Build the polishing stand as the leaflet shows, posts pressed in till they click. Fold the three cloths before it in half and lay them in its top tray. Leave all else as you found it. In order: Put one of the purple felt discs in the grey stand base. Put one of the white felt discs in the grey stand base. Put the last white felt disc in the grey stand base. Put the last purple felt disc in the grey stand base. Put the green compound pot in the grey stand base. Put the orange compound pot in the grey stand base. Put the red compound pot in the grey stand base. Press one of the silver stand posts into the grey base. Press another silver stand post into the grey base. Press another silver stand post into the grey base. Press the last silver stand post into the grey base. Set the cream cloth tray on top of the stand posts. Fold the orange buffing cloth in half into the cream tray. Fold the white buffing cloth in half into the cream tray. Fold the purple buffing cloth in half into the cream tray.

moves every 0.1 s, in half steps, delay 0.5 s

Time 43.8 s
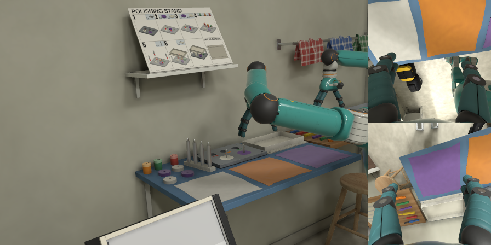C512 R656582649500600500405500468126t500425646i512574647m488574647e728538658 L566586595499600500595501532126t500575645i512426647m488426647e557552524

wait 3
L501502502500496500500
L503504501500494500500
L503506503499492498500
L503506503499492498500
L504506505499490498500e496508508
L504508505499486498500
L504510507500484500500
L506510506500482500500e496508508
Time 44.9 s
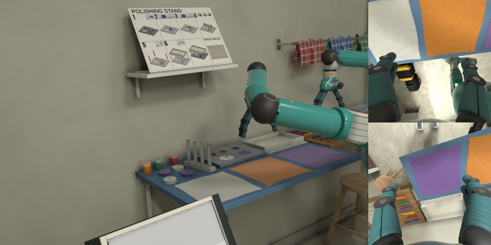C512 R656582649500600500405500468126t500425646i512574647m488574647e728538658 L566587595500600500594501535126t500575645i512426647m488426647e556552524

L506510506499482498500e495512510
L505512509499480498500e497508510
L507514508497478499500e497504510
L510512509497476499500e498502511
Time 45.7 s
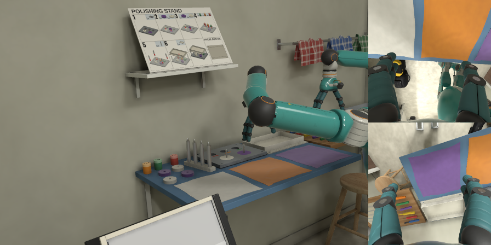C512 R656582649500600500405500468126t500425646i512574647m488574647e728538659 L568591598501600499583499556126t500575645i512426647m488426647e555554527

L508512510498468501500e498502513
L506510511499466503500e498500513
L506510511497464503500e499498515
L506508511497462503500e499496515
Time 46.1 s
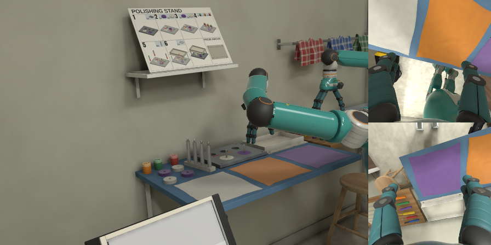C512 R656582649500600500405500468126t500425646i512574647m488574647e728537658 L570593600501600498570501572126t500575645i512426647m488426647e555555530

L504506511497462503500e499494511
L503504509499462504500e500492513
L501504508498460507500e499492511
L501502508498458507500
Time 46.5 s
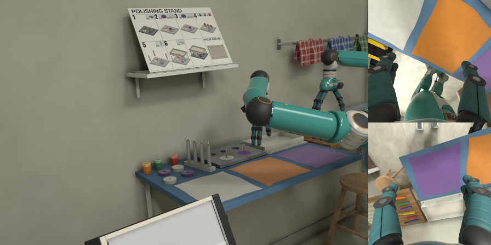C512 R656582649500600500405500468126t500425646i512574647m488574647e728538658 L571595602500600497550503587126t500575645i512426647m488426647e554555533

L498502507500456506500
L496502506500456506500
L495500504500456506500
L492498503500454506500e505490502
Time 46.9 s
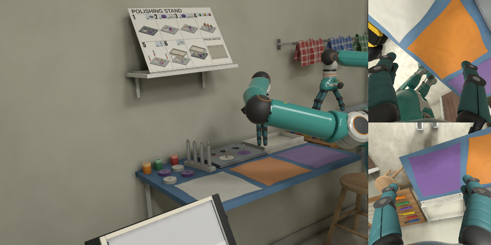C512 R656582649500600500405500468126t500425646i512574647m488574647e728537658 L572597604498600495523505597126t500575645i512426647m488426647e554554535

L492498501503452508500e502496499
L489498499503452508500e499500498
L488498496502452506500e497506499
L488496496504452505500e497508497
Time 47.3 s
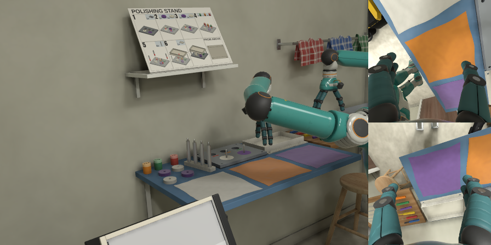C512 R656582649500600500405500468126t500425646i512574647m488574647e728538658 L571597606495600494490506599126t500575645i512426647m488426647e555552537

L488496496504450505500e496512495
L487496494504452505500e493516498
L487496492504452505500e483548506
L487496492506452504500
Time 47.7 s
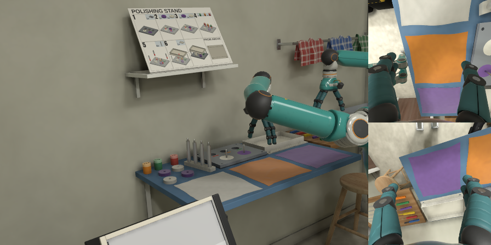C512 R656582649500600500405500468126t500425646i512574647m488574647e728537658 L569596606492599493456502590126t500575645i512426647m488426647e555551538

L489498491505450502500e543402464
Re499498503 L489498491504454501500e523442467
L492512494503448501500e520452472
L492510496504436499500e513472481
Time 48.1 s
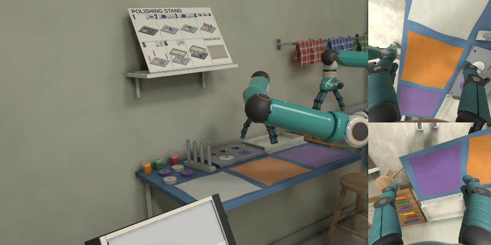C512 R656582649500600500405500468126t500425646i512574647m488574647e728538659 L566595604491599494427497568126t500575645i512426647m488426647e554554537

L494488500508428499500e506480487
L492496496508426499500e496514495
L493502492506450498500e482566510
L494502494506464498500
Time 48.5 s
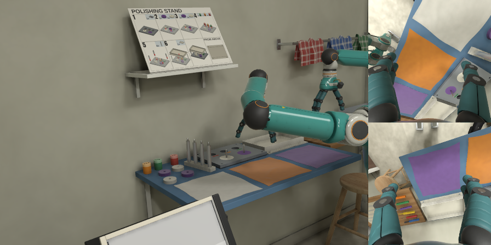C512 R656582649500600500405500468126t500425646i512574647m488574647e728536658 L563596601490599495413494549126t500575645i512426647m488426647e553559535

L496506493503464497500
L496508493503468497500
L496504493503472497500
L498504494503476497500
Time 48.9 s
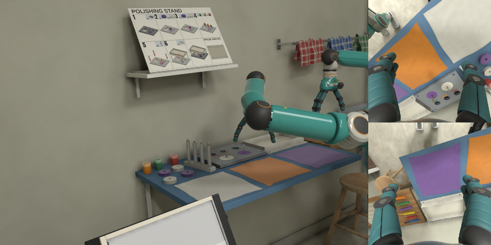C512 R656582649499600500405500468126t500425646i512574647m488574647e728538659 L562595600492600496401493511126t500575645i512426647m488426647e553559532

L498504494501478497500
L498504494501482497500
L499504496501484497500
L499504496501486497500
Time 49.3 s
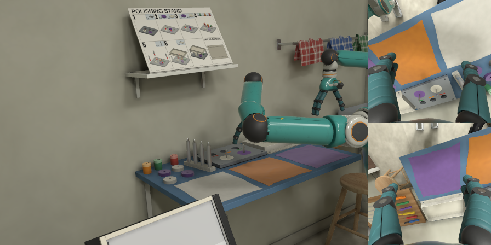C512 R656582649500600500405500468126t500425646i512574647m488574647e728538659 L560596599495600498401495486126t500575645i512426647m488426647e551569533

L499502498501490497500
L499502498499492498500
hold
L500500500500498500500
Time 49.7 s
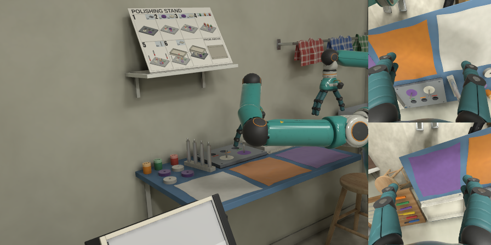C512 R656582649500600500405500468126t500425646i512574647m488574647e728538659 L560597598497600499404497471126t500575645i512426647m488426647e551572532

L500500500
hold
hold
hold
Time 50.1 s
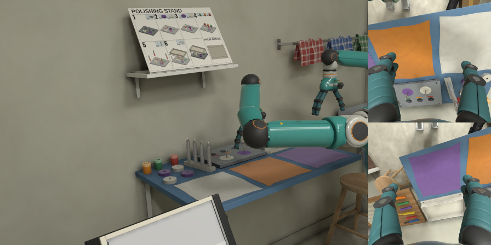C512 R656582649500600500405500468126t500425646i512574647m488574647e728538659 L560597597499600499407499464126t500575645i512426647m488426647e551573531

hold
L499502496
L498502494
L498502494
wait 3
R500502500 Le502488493
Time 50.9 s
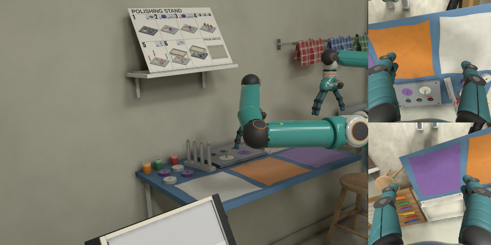C512 R656582649500600500405500468126t500425646i512574647m488574647e728538659 L560597597499600500407499463126t500575645i512426647m488426647e551574531

L501502502
Re501494502 Le502488493
R500502500e503488501 L500502500e502486493
Re504482499 Le503480490
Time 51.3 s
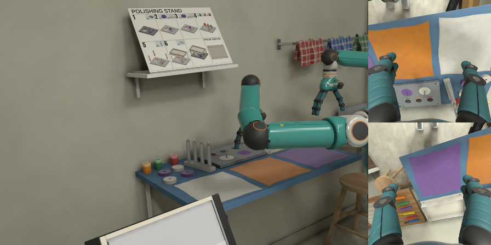C512 R656582649500600500405500468126t500425646i512574647m488574647e728538659 L559598596499600500407499463126t500575645i512426647m488426647e551575530

R500504500e503484501 Le502480489
Re504478501 L500502500e502472489
Re504472499 Le504466486
Re503474497 Le504464486
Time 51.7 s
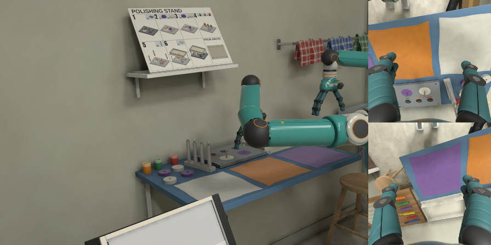C512 R656582649500600500405500468126t500425646i512574647m488574647e728537659 L559598596499600500407499463126t500575645i512426647m488426647e551572529

Re503476497 Le504466488
Re502474495 L502502499e504460488
Re502472493 Le504456488
Re501478496 Le503462490
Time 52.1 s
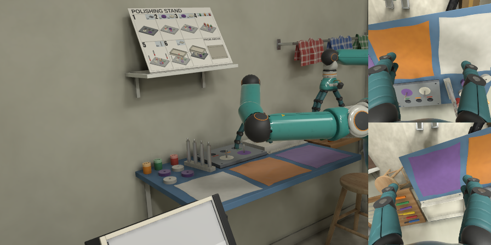C512 R656582649500600500405500468126t500425646i512574647m488574647e729533659 L559598596499600500407499463126t500575645i512426647m488426647e552567527

R500500500e501474491 L500498500e501458491
R500496500e501474489 L500496500e502460493
Re502484493 Le502474495
R500500500 L500498500
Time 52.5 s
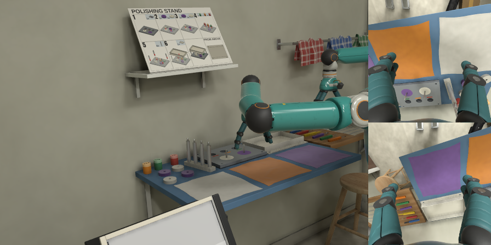C512 R656582649500600500405500468126t500425646i512574647m488574647e729527658 L559598596499600499407499463126t500575645i512426647m488426647e552559524

hold
L501498502
R500496500
hold
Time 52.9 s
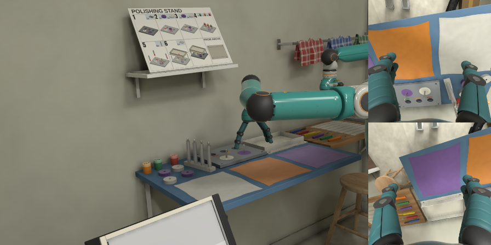C512 R656582649500600500405500468126t500425646i512574647m488574647e729521656 L559598596499600499407499463126t500575645i512426647m488426647e553550523

hold
L500498500
B502503500
B505508500
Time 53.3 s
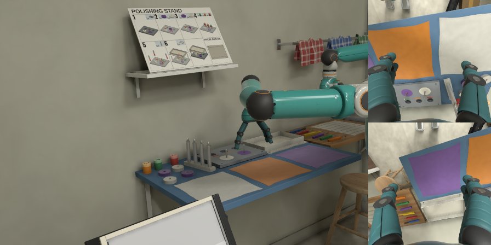C512 R656582649500600500405500468126t500425646i512574647m488574647e729521655 L559598596499600499407499463126t500575645i512426647m488426647e553548522

B508514500
B511519500
B514524500
B516528500
B518530500
B520533501
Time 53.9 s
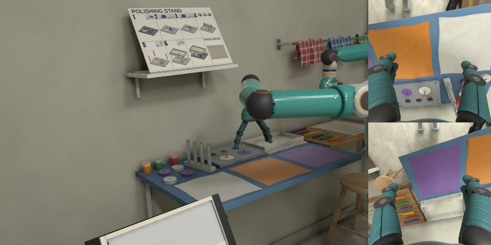C512 R655582649499600500405500468126t500425646i512574647m488574647e728521656 L558597597499600500407499463126t500575645i512426647m488426647e552548523

B521535501
B521537500
B521536500
B521536500
